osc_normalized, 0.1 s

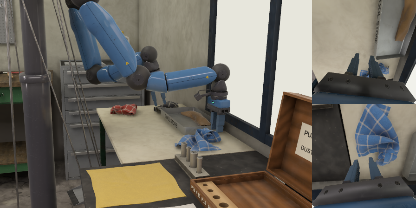R 579 -324 886, 0 0 -100, -11 99 0, 30. L 414 -69 947, 24 0 -97, 96 -17 23, 30. Base. Camera -31 -1522 1289, 27 93 -23, 96 -28 1

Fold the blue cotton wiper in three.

[0.001, 0.000, -0.014, 0.000, 0.000, 0.000, 0.36, -0.003, 0.000, -0.016, 0.000, 0.000, 0.000, 0.36, 0.000, 0.000, 0.000]
